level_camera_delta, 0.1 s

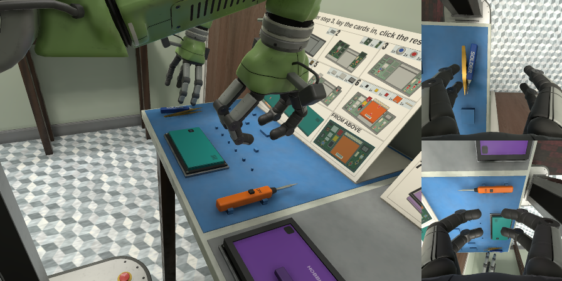R 83 220 381, -7 98 16, -92 0 -40, 31, tips 19 -23 130, 18 23 131, -18 23 131, -18 -23 131. L -69 307 759, -25 96 -11, -39 0 92, 114, tips 19 65 147, 18 -65 146, -18 -65 147, -18 65 147. Base. Camera 350, 3 53 85, 100 -6 0

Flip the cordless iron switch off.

R500500500t500500501i500500500m500500500r500500500 L500502500500500500499t500500500i500500500m500499500r500500501 B500500500
